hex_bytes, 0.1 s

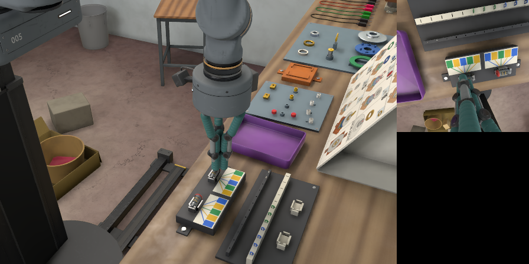R 37 538 623, 0 100 0, 12 0 -99, 2. Camera 1391, 0 60 80, 100 1 0

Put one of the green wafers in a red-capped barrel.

800800800800800800FFF
